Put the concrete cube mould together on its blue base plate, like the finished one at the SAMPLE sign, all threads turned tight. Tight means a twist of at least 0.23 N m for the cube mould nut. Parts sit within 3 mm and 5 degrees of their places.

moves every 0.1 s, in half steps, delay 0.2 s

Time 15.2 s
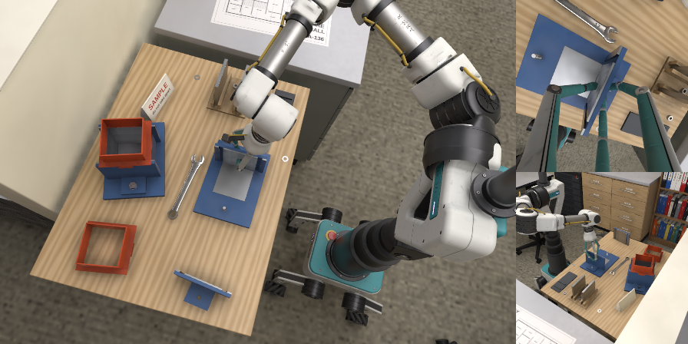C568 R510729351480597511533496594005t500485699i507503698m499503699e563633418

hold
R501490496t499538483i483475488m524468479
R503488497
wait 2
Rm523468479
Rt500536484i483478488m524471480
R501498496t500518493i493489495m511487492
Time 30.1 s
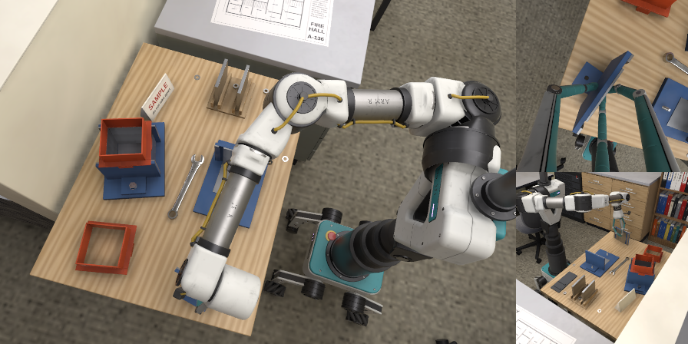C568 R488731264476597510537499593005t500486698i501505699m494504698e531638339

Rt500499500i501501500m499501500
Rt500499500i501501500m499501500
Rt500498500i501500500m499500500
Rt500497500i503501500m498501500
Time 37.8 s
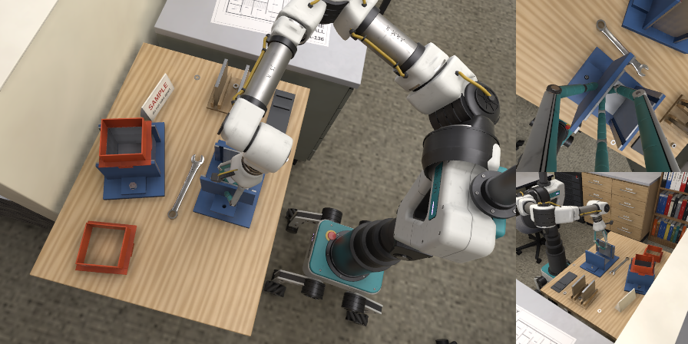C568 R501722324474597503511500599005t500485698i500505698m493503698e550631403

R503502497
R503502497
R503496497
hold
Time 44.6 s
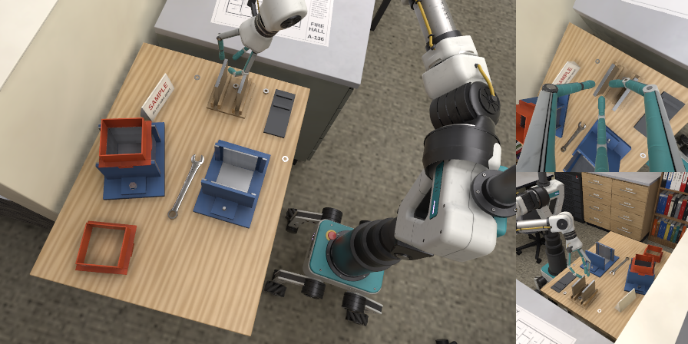C568 R499702412461590520588542480032t500478699i519511699m480511700e605636440

hold
hold
R501498496
hold
hold
R501498498
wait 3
R494506500495500490500
R485518505490500480500
R475530510484500469500
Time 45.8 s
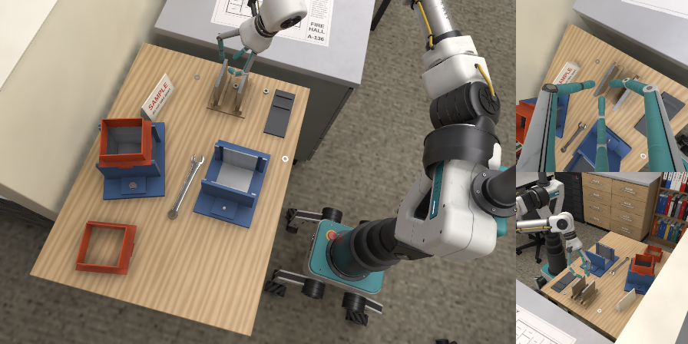C568 R499702412461590520588543480032t500478699i519511699m480511700e605636440

R467536514480500461500
R469540514477500458500
R473544511479500458500
R480556508482500466500
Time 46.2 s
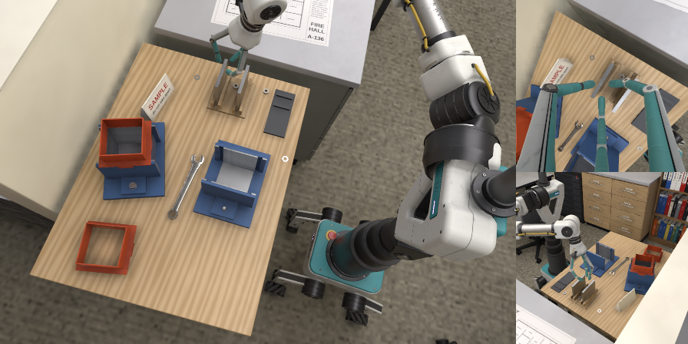C568 R496707413476596513594527477032t500478699i519511699m480511700e596636438

R488564504488500474500e443526475
R496568501
R500560500
R503540499
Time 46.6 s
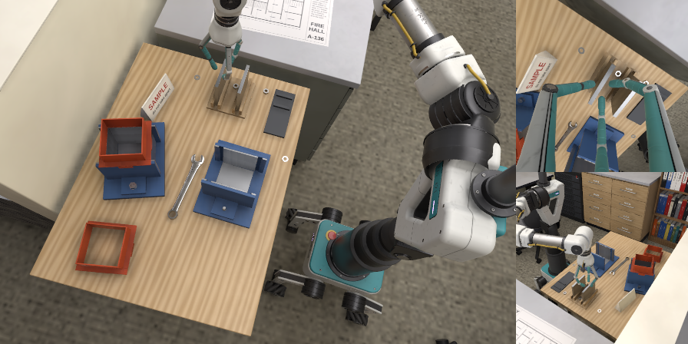C568 R494716415497600501597503475032t500478699i519511699m480511700e583640433

R501518498500500500500
hold
R501498496t500502500i498499500m503499500
Rt500504500i496498500m505498500
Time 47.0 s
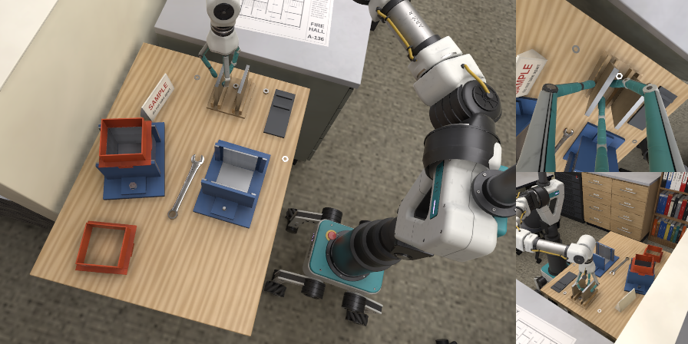C568 R494725415500600500597500475032t500478699i519511699m480511700e581643432

Rt500504500i496498500
Ri496498499m504498499
Rt500511497i486492495m514492495
Rt500502499i497498499m503498499
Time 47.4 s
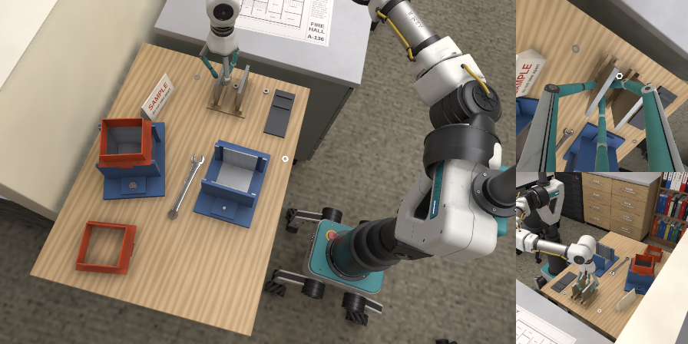C568 R494725415500600500597500475023t500482699i516509699m485509699e581643432

Rt500507498i491494497m510494497
Rt500518493i482488491m519487491
Rt500530486i467480481m533479481
Rt500531486i471480483m529480482
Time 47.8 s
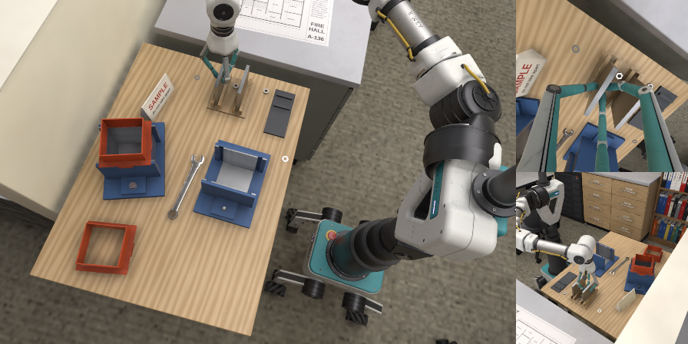C568 R494725415500600500597500475011t500485698i509506697m492506697e581643432

Rt500531486i471479483m529478482
Rt500530487i472478483
Rm529477482
Ri473477483
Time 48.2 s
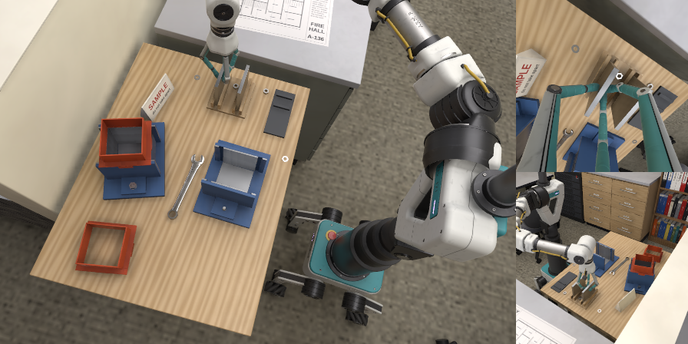C568 R494725415500600500597500475003t500488697i504505696m496505696e581643432

Rm528476482
Ri469480482
hold
hold
Rt500529487m532479480
R501494498
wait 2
R501474498
R501454496
R500422487
R501402473
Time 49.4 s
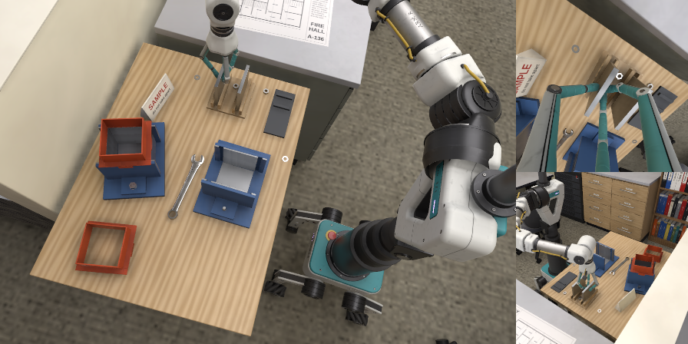C568 R494725415501600500597499476003t500488697i504505696m496505696e581643432

R502394441
R500402411500502500500i469479481
R500416387e472464477
R500428377e464462470
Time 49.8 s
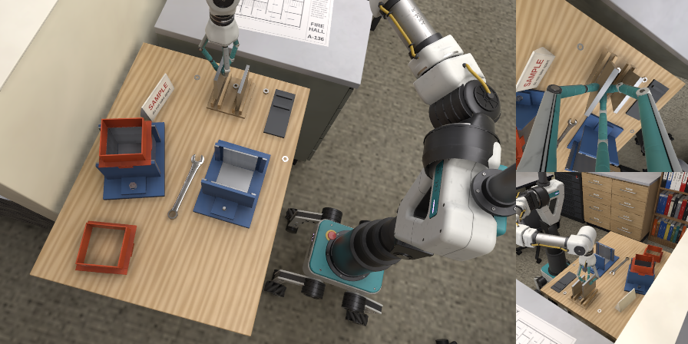C568 R494712412500600500597500475003t500488697i504505696m496505696e581638432

R499438372e463464467
R500444370
R501450367
R499454368500502500500
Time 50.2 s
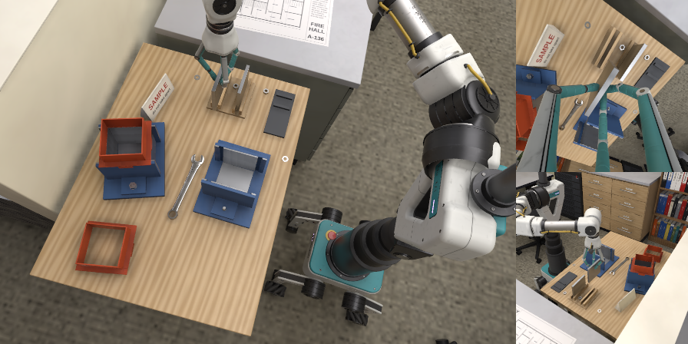C568 R493700393500600500597500474003t500488697i504505696m496505696e575631427

R499456366
R500460364
R501472367
R500482370
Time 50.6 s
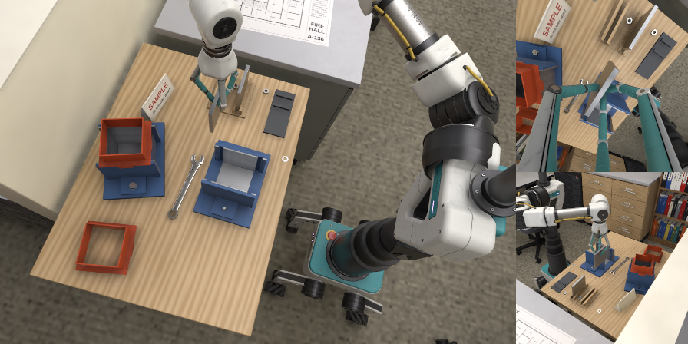C568 R493693371500600500596500474003t500488697i504505696m496505696e567626419

R501496386499502502500e453492447
R501508403e459498453
R501522432e474506472
R502528458e481512482
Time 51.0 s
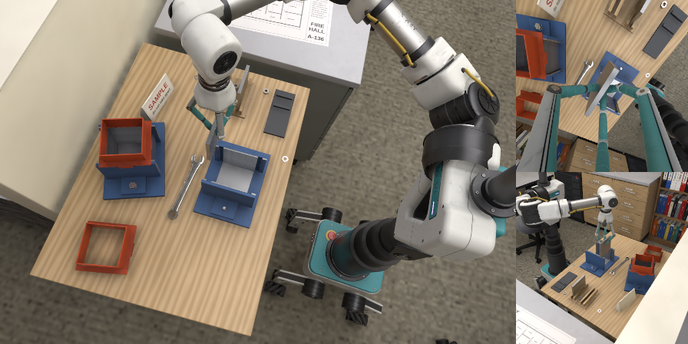C568 R492691347500600501596500473003t500488697i503505696m496505696e556623407

R503522480e491512495
Re497510501
hold
hold
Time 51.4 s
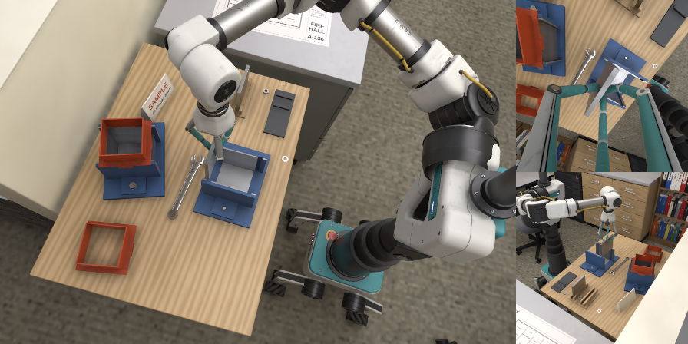C568 R492695340500600500596500473003t500488697i504505696m496505696e553624405

hold
hold
hold
hold
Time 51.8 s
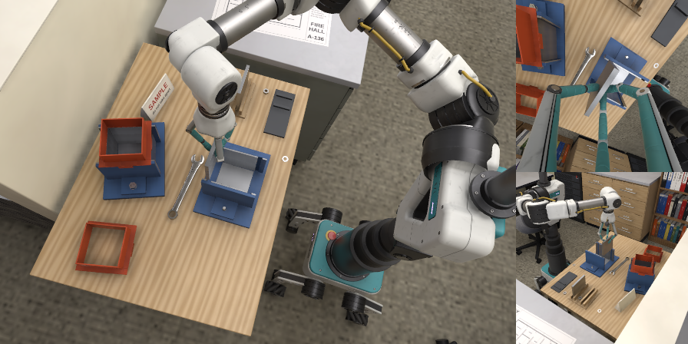C568 R492696340500600500596500473003t500488697i504505696m496505696e553625405

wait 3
R501494496
hold
hold
R503496497
R504498499498500499500
R504500499496498499500
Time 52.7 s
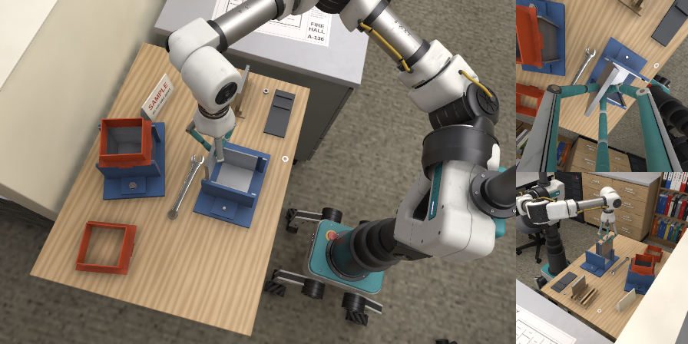C568 R492696340500600500596500473003t500488697i504505696m496505696e553625405

R504500499
R504502499496498499500
R505504498
R503506497
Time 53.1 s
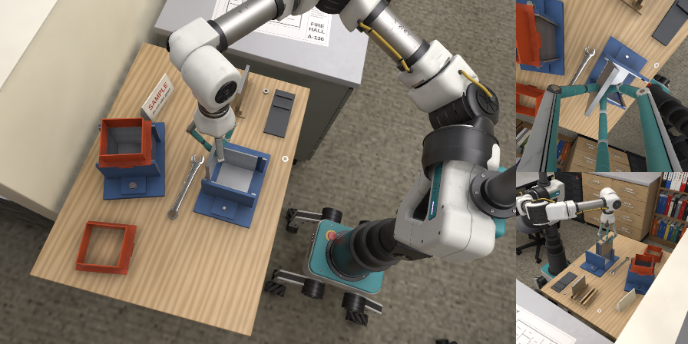C568 R493697340500600498596499473003t500488697i504505696m496505696e554626406

R501506496
R501504496
hold
R501492496
